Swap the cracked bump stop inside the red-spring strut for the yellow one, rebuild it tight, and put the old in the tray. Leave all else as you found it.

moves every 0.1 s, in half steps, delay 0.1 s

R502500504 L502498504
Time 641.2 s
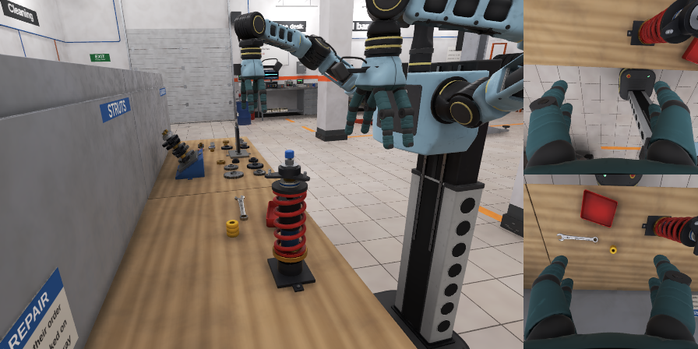C518 R493522481500600500523500403112t519434631i519566631m481566631r481434631e547482533 L552527388500600500478500597112t519566631i519434631m481434631r481566631e624492370

R502494504 L502494504
R503484502e498488496 L503482502e497484501
R503468502e499470497 L502466501e497466501
R503452502e499456497 L502450501e497450501
R504438505e500450493 L502438504e496442502
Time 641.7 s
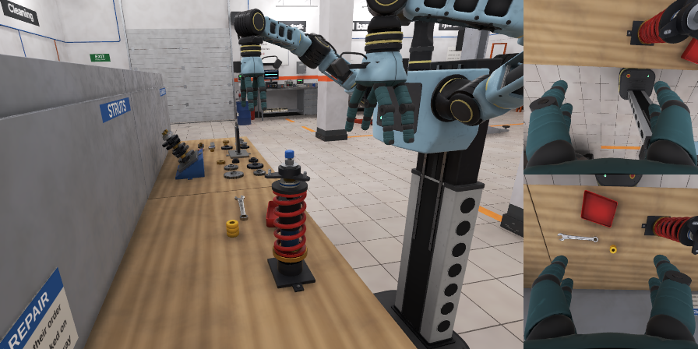C518 R493519480500600500523500403112t519434631i519566631m481566631r481434631e547479533 L552524388500600500478500597112t519566631i519434631m481434631r481566631e624489370

R502434504e501450491 L502434504e495442504
R502440504e500450493 L502440504e496444502
R503446502e499452494 L502446504e497446501
R503450502e498452496 L502448504e497446501
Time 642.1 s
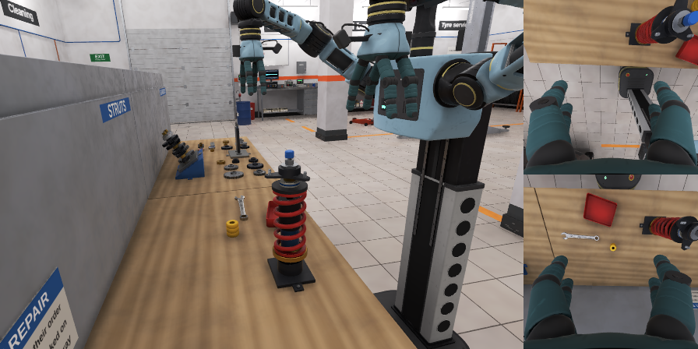C518 R493508481500600500523500403112t519434631i519566631m481566631r481434631e547470533 L552513388500600500478500597112t519566631i519434631m481434631r481566631e623479370

R502448504e499452497 L502448504e497446501
R502448504e499452497 L502448504e497446501
R502452504e498452499 L502452504e497448501
R502464504e497454501 L502462501e498454499
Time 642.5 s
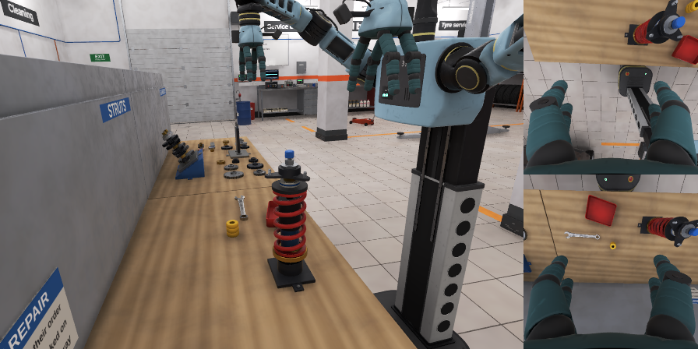C518 R493499481500600500523500403112t519434631i519566631m481566631r481434631e547460533 L552504388500600500478500597112t519566631i519434631m481434631r481566631e624470370

R502480504 L502478501
hold
hold
hold
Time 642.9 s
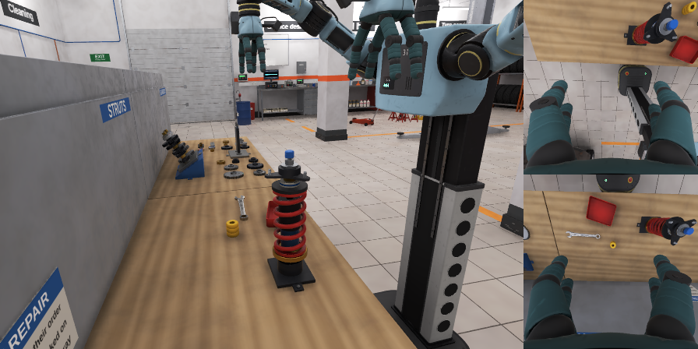C518 R493494481500600500523500403112t519434631i519566631m481566631r481434631e547454533 L552500388500600500478500597112t519566631i519434631m481434631r481566631e624464370

hold
hold
B501503500
B503511500
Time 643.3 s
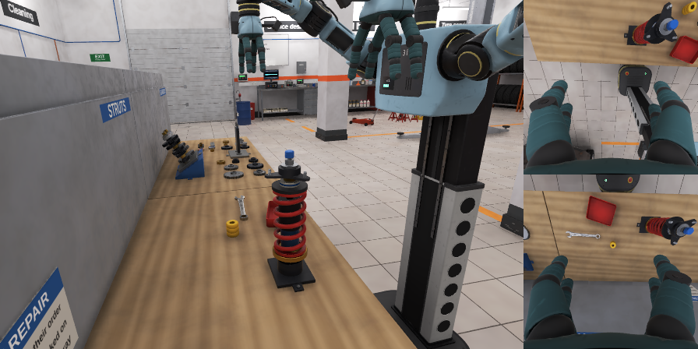C518 R493494481500600500523500403112t519434631i519566631m481566631r481434631e547454533 L552500388500600500478500597112t519566631i519434631m481434631r481566631e624464370

B507524500
B510536500
B512545500
B513550500
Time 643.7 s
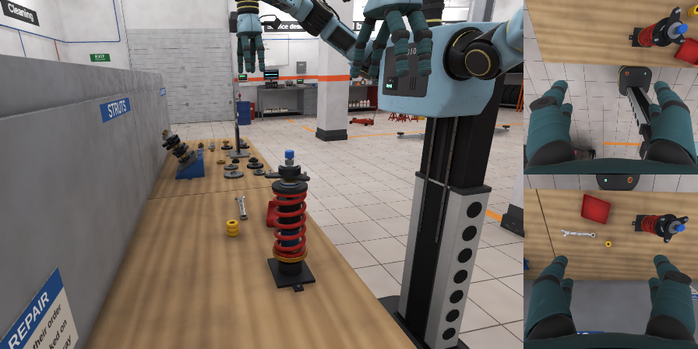C518 R492494470500600500522500403112t519434631i519566631m481566631r481434631e546454524 L551499378500600500478500598112t519566631i519434631m481434631r481566631e623464360

B514550500
B513544500
B510535500
B506524500
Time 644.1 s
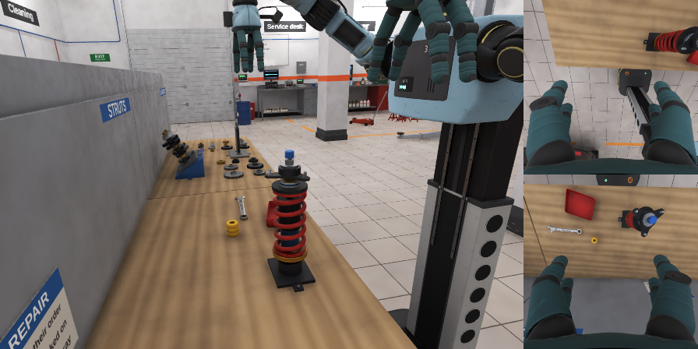C518 R491494446500600501523501403112t519434631i519566631m481566631r481434631e545454502 L550500353500600501478499597112t519566631i519434631m481434631r481566631e622464339

B503511500
hold
hold
hold
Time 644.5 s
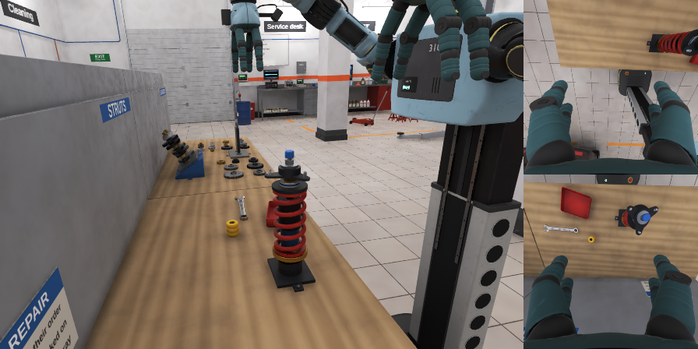C518 R491494444500600500523500403112t519434631i519566631m481566631r481434631e545454497 L550499351500600500478500597112t519566631i519434631m481434631r481566631e622464332

hold
hold
hold
hold
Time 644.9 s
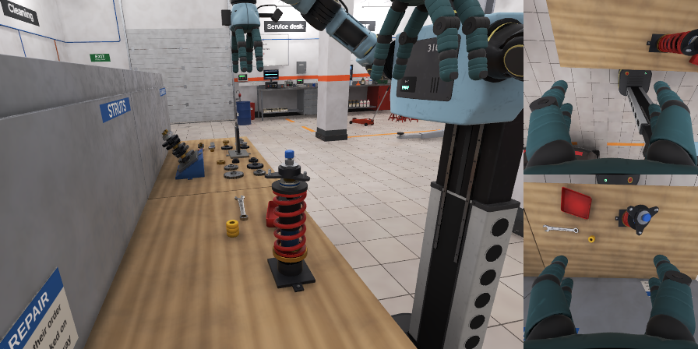C518 R491494443500600500523500403112t519434631i519566631m481566631r481434631e545454496 L550500350500600500478500597112t519566631i519434631m481434631r481566631e622464333

hold
hold
hold
hold
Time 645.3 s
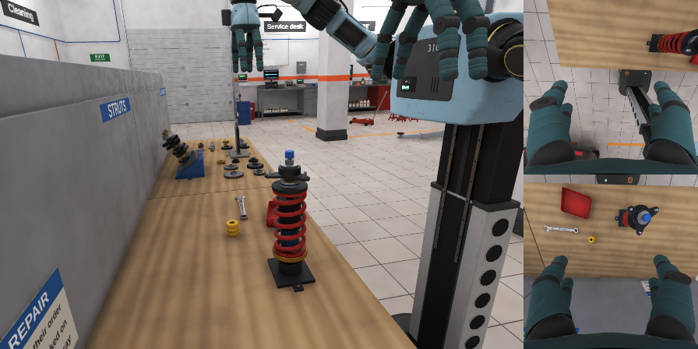C518 R491494444500600500523500403112t519434631i519566631m481566631r481434631e545454496 L550499351500600500478500597112t519566631i519434631m481434631r481566631e622464333

R515516493500526500500t500504500i500496500m500496500r500504500 L495510511505474496500e481506499
R527532485500552500500t500512500i500488500m500488500r500512500 L487518525510448490500e467510499
R537548477500576500500e496502517 L481528538513426485500
R541552475500586500500t500511500i500489500m500489500r500511500e497502512 L481532542517418482500
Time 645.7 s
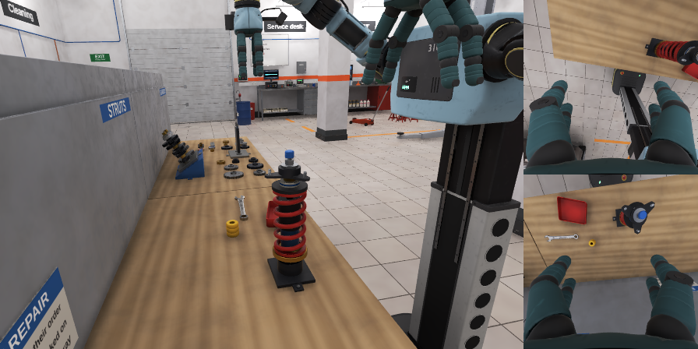C518 R493498441500600501503501400102t519442632i519559632m481559632r481441632e545454497 L549502353504600504459498591112t519566631i519434631m481434631r481566631e620465332

R545556473497590501500t500511499i500490499m500490499r500510499e493506510 L478534543517414482500
R549556471497592501500t500511500i500489500m500489500r500511500e497502505 L479534541517412485500
R551556467497592501500t500511500i500489500m500489500r500511500 L481532538519412486500e485520494
R551554467498592499500t500512500i500488500m500488500r500512500e498504492 L482532536521412490500
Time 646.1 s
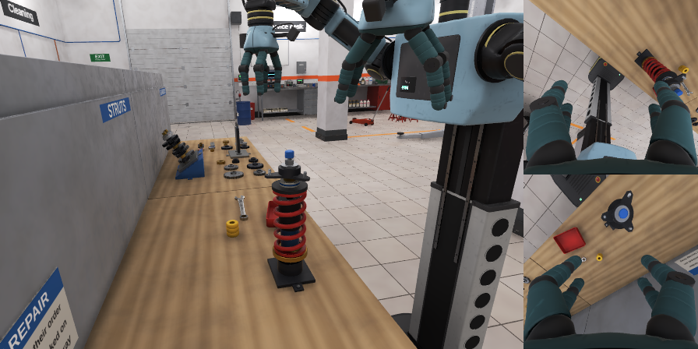C518 R501508436500600500450500413076t519455631i519547631m481547631r481453631e545454499 L544508360508598518418496558112t519566631i519434631m481434631r481566631e614465333

R553556466498592499500t500512500i500489500m500489500r500511500e496510488 L481534535522410493500
R553556466498592499500t500512500i500489500m500489500r500511500e499508484 L481534535524410497500e516540484
R548550470498582499500t500505500i500488500m500488500r500512500e501506481 L482534534524410500500
R540540477500568500500t500505500i500495500m500495500r500505500e496510485 L483534532525412503500
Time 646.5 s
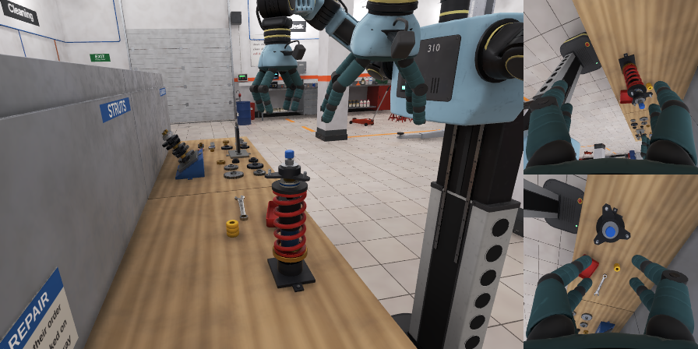C518 R510518429500600500411500454050t519469631i519535631m481535631r481465631e545454498 L540514367498594533400496505112t519566631i519434631m481434631r481566631e615470331

R528524488500544500500t500503500i500495500m500495500r500505500e494512491 L484534530527412504500e539548483
Rt500505499i500494499m500494499r500506499 L482534529525412505500
Rt500513496i500480494m500480494r500520494 L484530528523420506500
Rt500506499i500492498m500492498r500508498 L486524524518432505500
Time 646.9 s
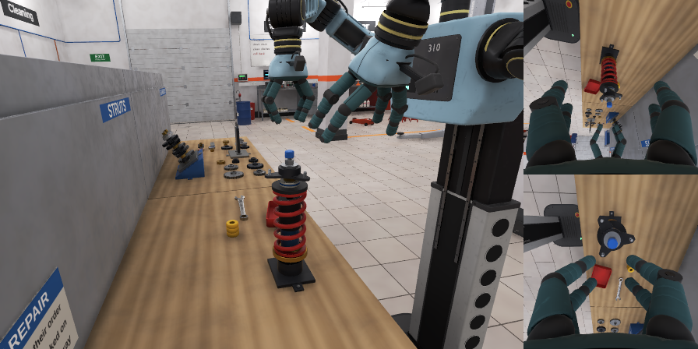C518 R514523426500600500403500477038t519473631i519527631m481527631r481473631e545455496 L536521372476588540412498452112t519566631i519434631m481434631r481566631e622479328

Rt500498501i500503501m500503501r500497501 L492514519512456503500
R501500503t500493502 L498506511
hold
hold
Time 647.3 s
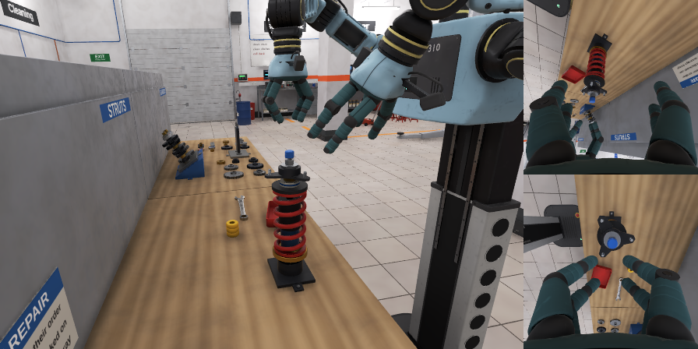C518 R514523426500600500403500477035t519474631i519525631m481525631r481475631e545455496 L534523374464585539427500432112t519566631i519434631m481434631r481566631e626483327

Ri500501500m500501500r500499500
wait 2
R504498505 L504498505
R505496506
hold
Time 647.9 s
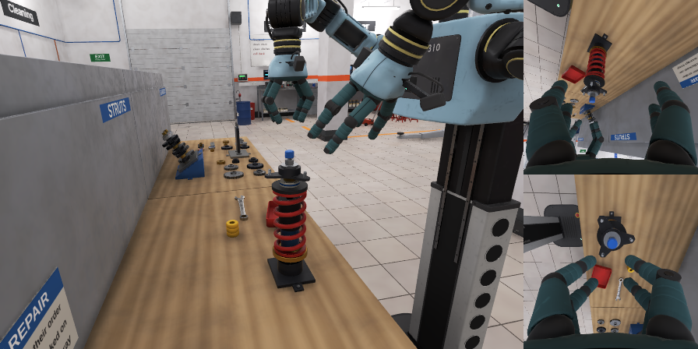C518 R514523426500600500403500477038t519473631i519527631m481527631r481473631e544455496 L535523374464585539427500432112t519566631i519434631m481434631r481566631e626483327

hold
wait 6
R499520502500492500500
R496542499500486500500
R492566497500478500500
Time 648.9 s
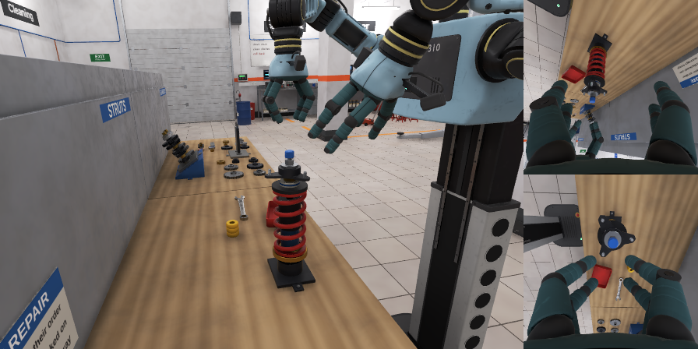C518 R514523426500600500403500476038t519473631i519527631m481527631r481473631e544455496 L535523374464585539427500432112t519566631i519434631m481434631r481566631e626483327

R493574495500478500500
R495570497500482500500e486534485
R498560499497488501500e489526488
R501546503
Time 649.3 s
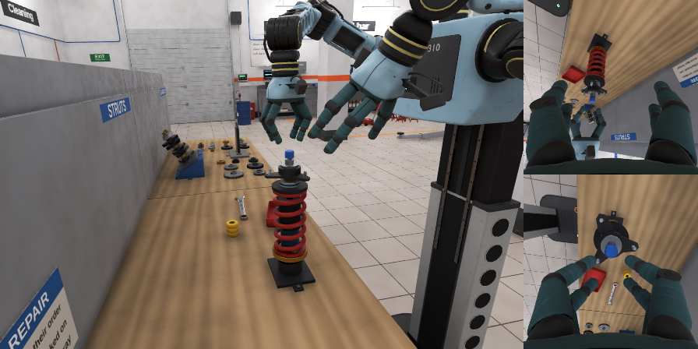C518 R513535425500600501407501464038t519473631i519527631m481527631r481473631e541462494 L534523374464585539427500432112t519566631i519434631m481434631r481566631e626483327

R502536504
R502520504
R502510504
hold
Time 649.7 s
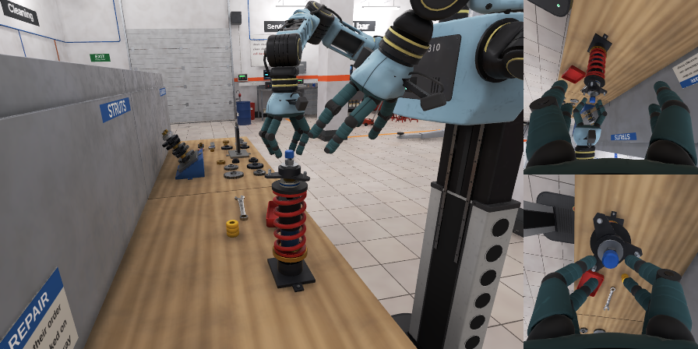C518 R513543425500600500408500462038t519473631i519527631m481527631r481473631e540464494 L535523375464585539427500432112t519566631i519434631m481434631r481566631e626483327

Rt500504500i500495500m500495500r500505500 L503498502
hold
Rt500505500i500495500m500495500r500505500
Rt500504500i500495500m500495500r500505500
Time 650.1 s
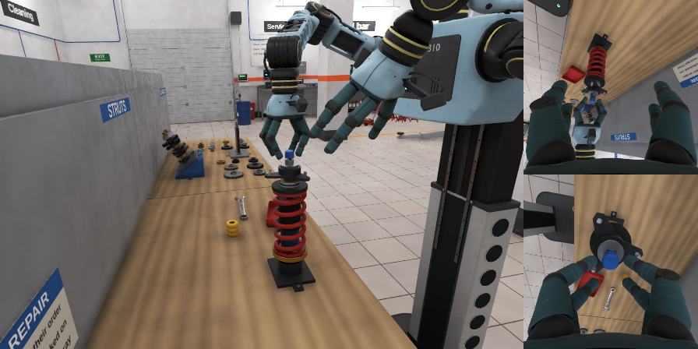C518 R513543425500600500408500462032t519476631i519524631m481524631r481476631e540464494 L535523374464585539427500432112t519566631i519434631m481434631r481566631e626483327

Rt500504500i500495500m500495500r500505500
Rt500504500i500495500m500495500r500505500
Rt500504500i500495500m500495500r500505500
Rt500504500i500495500m500495500r500505500
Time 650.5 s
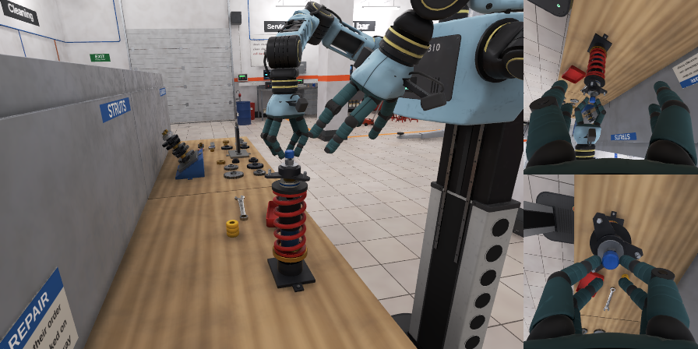C518 R513543425500600500408500462022t519481631i519519631m481519631r481481631e540464494 L535523374464585539427500432112t519566631i519434631m481434631r481566631e626483327

Rt500504500i500499500m500495500r500505500
Rt500499500m500495500r500505500
Ri500500499m500495500r500505500
Rm500495500r500505500
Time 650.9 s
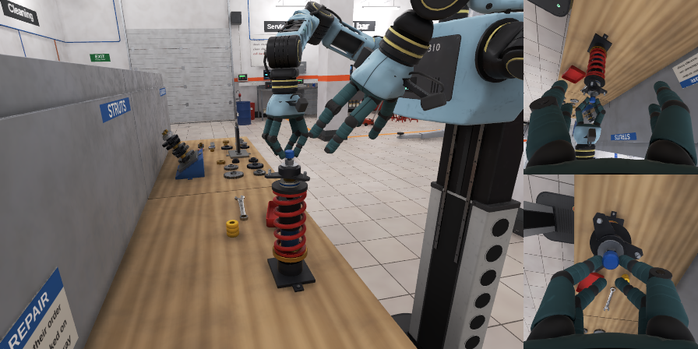C518 R513543425500600500408500462019t519483631i519518632m481513631r481487631e540464494 L535523374464585539427500432112t519566631i519434631m481434631r481566631e626483327

Rm500495500r500505500
Rm500495500r500505500
Rm500495500r500505500
Rt500514494i500479491m500481489r500519489
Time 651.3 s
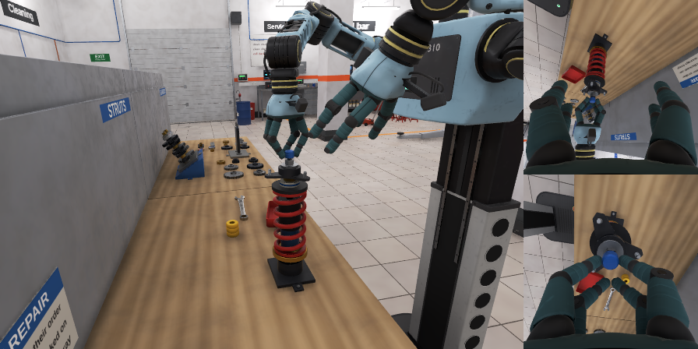C518 R513543425500600500408500462020t519481631i519518631m481508631r481492631e540464494 L535523374464585539427500432112t519566631i519434631m481434631r481566631e626483327

Rt500527486i500461476m500464472r500536472
Rt500535477i500452459m500456454r500544454
Rt500533479i500453460m500458456r500542456
Rt500533479m500458456r500542456
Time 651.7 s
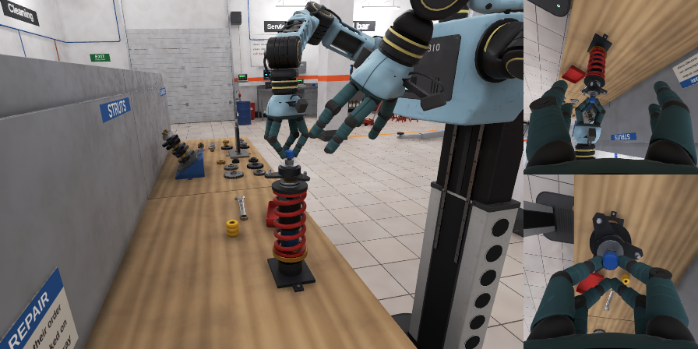C518 R513543425500600500408500462014t518485629i519515630m481505630r481495630e540464494 L535523374464585539427500432112t519566631i519434631m481434631r481566631e626483327

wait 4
R502494504
hold
hold
R502488504
R502484504
R502478504500500500500
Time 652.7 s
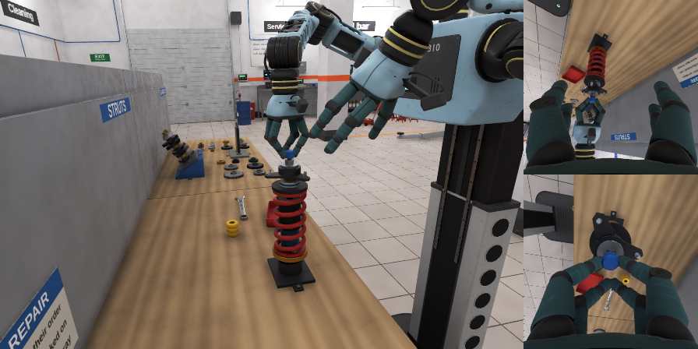C518 R513543425500600500408500462013t518485629i519515630m481504630r481496630e540464494 L535523374464585539427500432112t519566631i519434631m481434631r481566631e626483327

R503482502
R502478501
R503470502
R509460511
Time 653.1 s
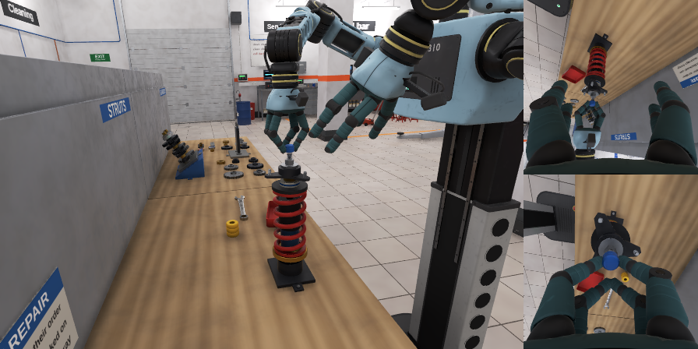C518 R513540425500600500408500462013t518486629i519515630m481504630r481496630e540463494 L535523375464585539427500432112t519566631i519434631m481434631r481566631e626483327

R519456525
R540468552e510462548
R558482574500502500500e515456571
R573498591t500532480i500453459e519458586
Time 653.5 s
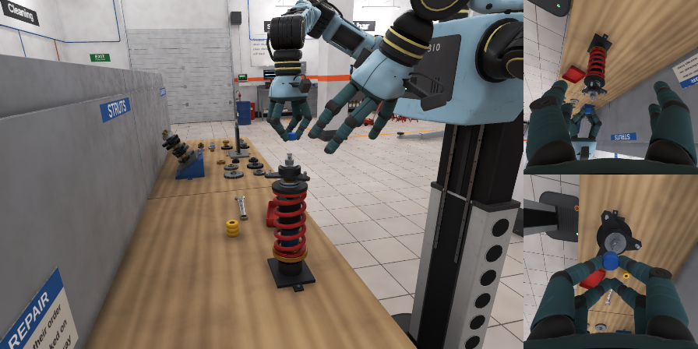C518 R515533429499600500408499462013t518486629i519515630m481504630r481496630e542458499 L535523374464585539427500432112t519566631i519434631m481434631r481566631e626483327

R577510599e518466590
R570536596501502498500e514482578
R557564587501504498500e505498559
R539594570
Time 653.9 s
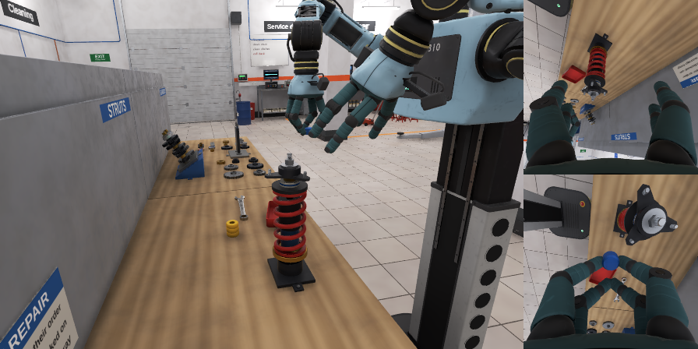C518 R528534445499600499407499463013t518486629i519515630m481504630r481496630e545451515 L535523375464585539427500432112t519566631i519434631m481434631r481566631e626483327

R523610552e471550524
R508620537501502498500e455582520
R501624527e449606518
R494626523e454614514
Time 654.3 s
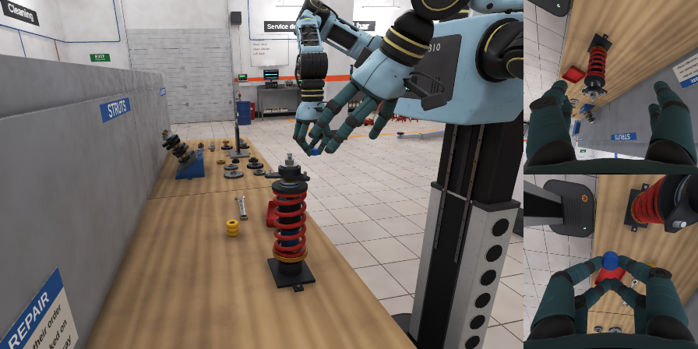C518 R533553455500600500407500464013t518486629i519515630m481504630r481496630e541459521 L535523374464585539427500432112t519566631i519434631m481434631r481566631e626483327

R490626518500502500500e463618508
R487626513e472612498
R484626509499504502500e481612499
R484626509e487604494
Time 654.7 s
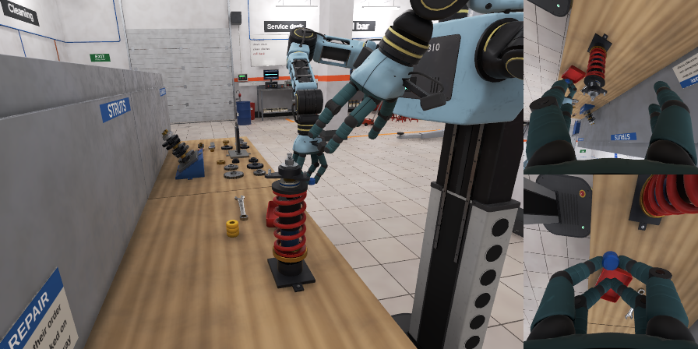C518 R531576458501600500406501465013t518486629i519515630m481504630r481496630e534479522 L535523375464585539427500432112t519566631i519434631m481434631r481566631e626483327

R484626509e497610493
R483626510499502502500
R483624510
R485608507e511584484
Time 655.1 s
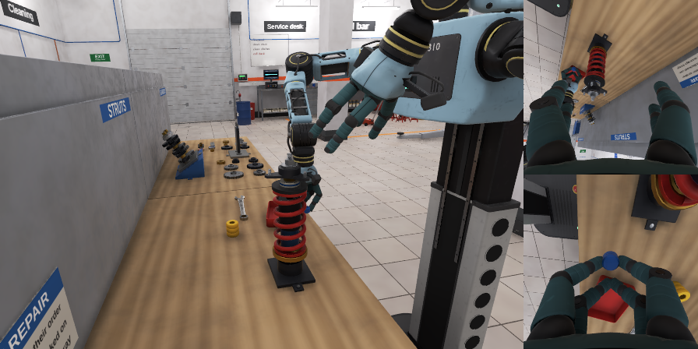C518 R528598459501600500406501467013t518486629i519515630m481504630r481496630e533498521 L535523374464585539427500432112t519566631i519434631m481434631r481566631e626482327

R489588505e513574487
R493566503
R498554503
R499542502
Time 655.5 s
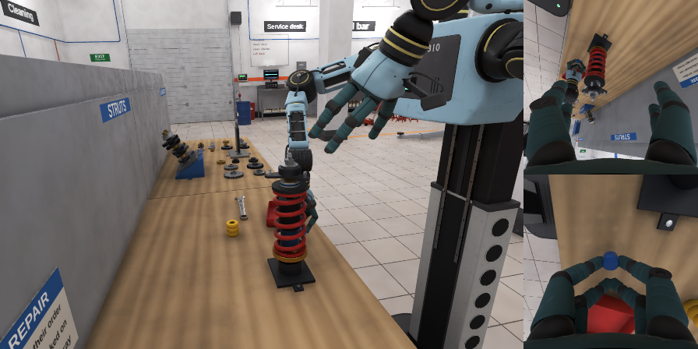C518 R526616460501600500406501467013t518486629i519515630m481504630r481496630e535511518 L535523374464585539427500432112t519566631i519434631m481434631r481566631e626483327

R501534503
R501520503
Rt500531481i499453458
R502502501
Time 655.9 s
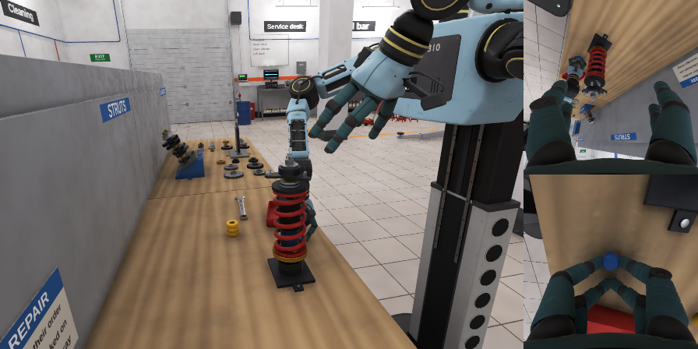C518 R526622460500600500406500467013t518486629i519515630m481504630r481496630e536516516 L535523374464585539427500432112t519566631i519434631m481434631r481566631e626483327

hold
hold
Rt500517492i499471483m500474482r500526482
Rt501500500i500499500m500499500r500499500
Rt500498500i500502500m500502500r500498500
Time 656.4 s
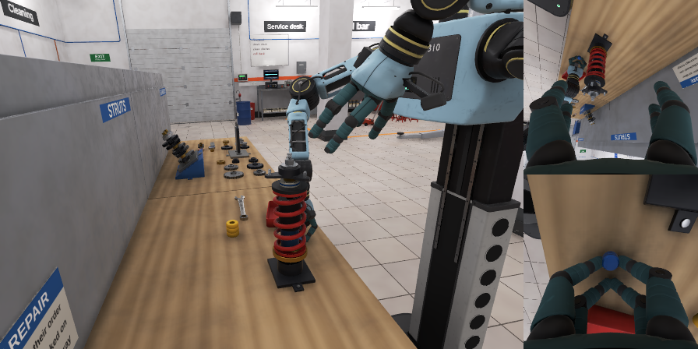C518 R526622460500600500406500467014t518485629i519515630m481505630r481495630e536516516 L535523375464585539427500432112t519566631i519434631m481434631r481566631e626483327

Rt500496500i500504500m500504500r500496500
Rt500493500i500507500m500513500r500488500
Rt500491501i500508500m500515500r500486500
Ri500509501m500515501r500485501
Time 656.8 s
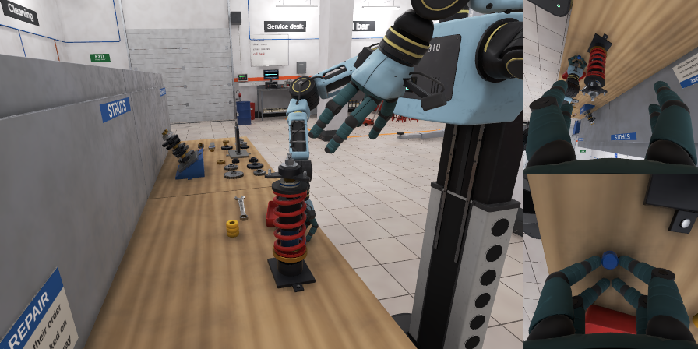C518 R526623460500600500406500467024t518479629i519519630m481511630r481489630e536516516 L535523374464585539427500432112t519566631i519434631m481434631r481566631e626483327

Rt500500501i500508501m500513501r500487501
R501488503t500503501i500507501m500510501r500490501
R502468501500502500500m500508501r500492501
R508436498500508500500t500499500i500499500m500502500r500498500
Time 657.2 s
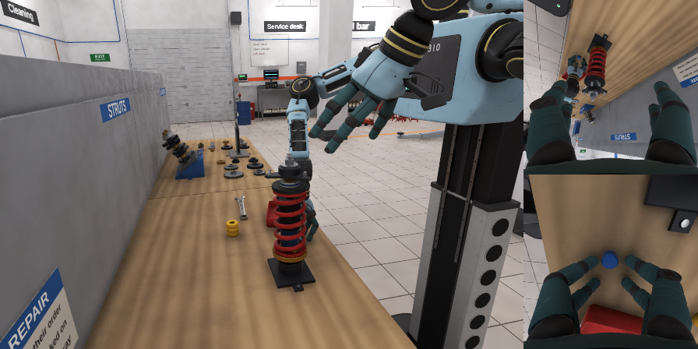C518 R526622460500600500406500467035t518477631i519527631m481525631r481475631e536516516 L535523374464585539427500432112t519566631i519434631m481434631r481566631e626483327

R519406496500520500500i500497500m500499500r500501500e486442524
R530386492500532500500i500496500
R538378490500540500500m500498500r500502500
R542376488501544498500
